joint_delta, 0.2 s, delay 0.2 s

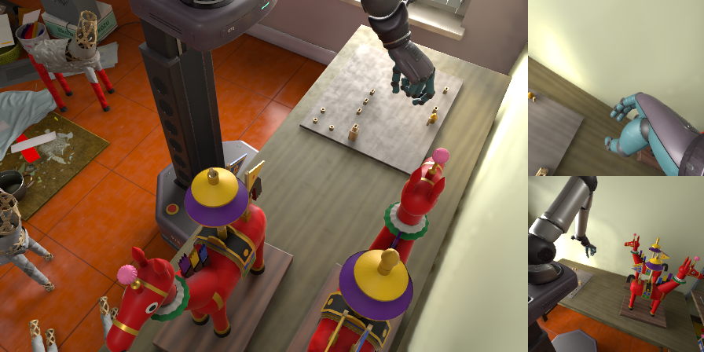R joints 5 46 32 114 -117 31 118, 527 160 971, 0 -2 -100, 100 5 0, 37, tips 14 21 125, 24 73 126, 6 73 126, -10 40 66, -21 39 60. Torso joints 812. Base. Camera 734 -622 1672, -37 45 -81, 77 63 0

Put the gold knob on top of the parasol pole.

R386656501362470538485500t500499500i500500500m500500500r500500500l500500500 B500500500
